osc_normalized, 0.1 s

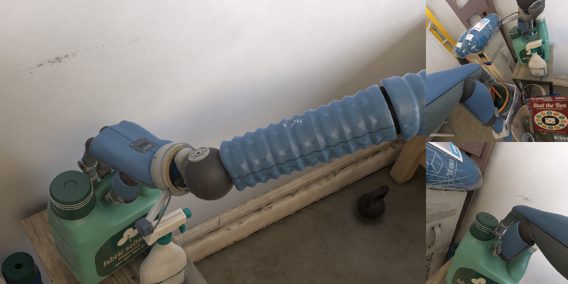R 988 -61 916, 32 -8 -94, 78 -53 32, 6, tips 27 57 197, 38 94 200, 7 84 198, -22 84 193. L 648 278 945, 0 0 -100, -100 0 0, 154, tips 26 17 196, 37 -167 198, 7 -168 200, -22 -169 194. Camera 726 486 1749, 6 -65 -75, -98 -19 8

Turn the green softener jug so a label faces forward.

[-0.001, -0.001, -0.017, -0.005, 0.002, -0.089, 1.00, 0.000, 0.000, 0.000, 0.000, 0.000, 0.000, 0.000, 0.000, 0.000, 0.000, 0.000, 0.000, 0.002, 0.001, 0.000, 0.000, 0.000, 0.000, -1.00, 0.000, 0.000, 0.000, 0.000, 0.000, 0.000, 0.000, 0.000, 0.000, 0.000, 0.000, 0.000]
